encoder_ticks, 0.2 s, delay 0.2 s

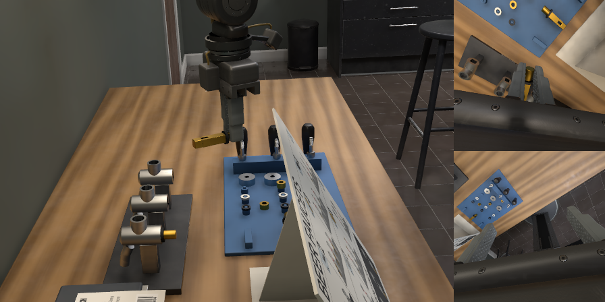R joints 150 -9 -131 96 -29 53 -157, 456 20 511, 0 0 -100, 0 -100 0, 110. L joints 96 69 -115 115 -72 -6 -1, 398 460 195, -1 0 -100, -70 71 0, 13. Torso joints 908. Camera 67 1291 552, 35 -85 -40, -93 -36 -5
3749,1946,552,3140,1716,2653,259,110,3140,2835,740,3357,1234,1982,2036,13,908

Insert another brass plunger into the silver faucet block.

3749,1947,552,3140,1716,2654,259,110,3047,2782,710,3221,1350,1961,1762,0,908
